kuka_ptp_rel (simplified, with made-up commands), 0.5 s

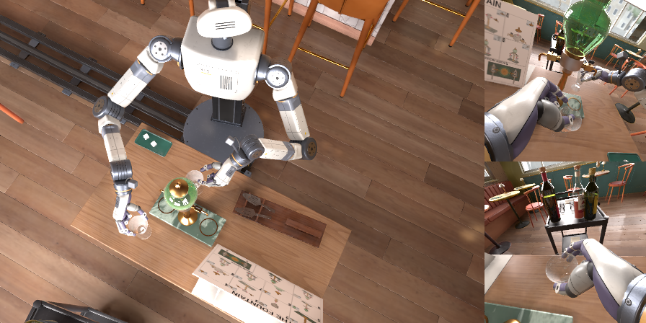R joints 50 36 -41 90 40 -56 78, 717 -162 843, 30 64 -71, 90 -43 0, 54, tips 15 11 124, 24 81 125, 7 79 125, -10 40 60, -21 40 54. L joints 33 31 -28 130 45 -72 79, 496 29 916, 5 -82 -58, -100 -6 0, 16, tips 15 -25 124, 16 -69 126, 6 -43 74, -10 -40 66, -21 -40 59. Torso joints 544. Base. Camera 987 220 2407, -36 -4 -93, -21 98 5

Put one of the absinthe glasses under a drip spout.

R: GRIP(38.8)
R: SET_thumb({thumb_x 1.0, thumb_y 0.1, thumb_z -0.2})
R: SET_ring({ring_x -0.4, ring_y 1.4, ring_z -2.4})
R: SET_little({little_x -0.4, little_y 1.2, little_z -2.3})
L: PTP_REL {A1 -3.82, A2 0.47, A3 -0.68, A4 -0.64, A5 -1.70, A6 3.71, A7 -1.84}
L: GRIP(16.4)
